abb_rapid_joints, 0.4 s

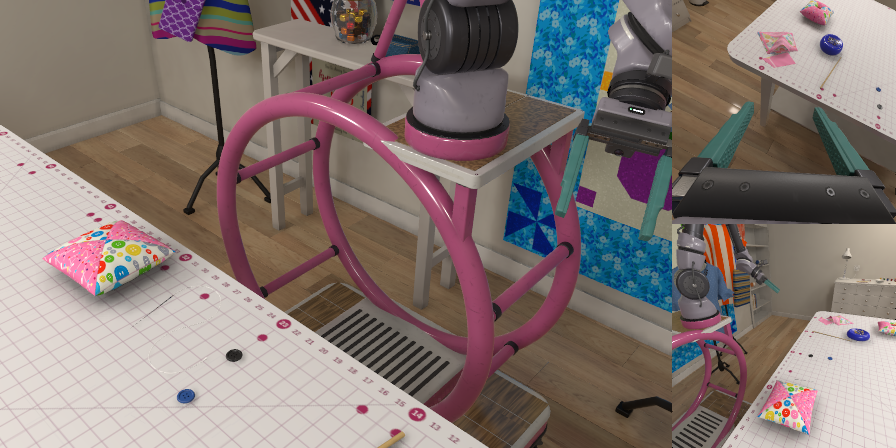R joints 30 15 19 145 -116 57 -51, 588 -348 203, 22 -75 -63, -92 -37 11, 80. Camera 802 -1003 582, -59 61 -53, 72 69 0
MoveAbsJ [29.7,14.7,18.6,144.9,-115.9,56.6,-51.4], vmax, fine, tool0;
g_MoveTo 80.0;

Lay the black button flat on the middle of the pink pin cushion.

MoveAbsJ [38.6,16.9,12.4,145.2,-123.6,49.4,-43.9], vmax, fine, tool0;
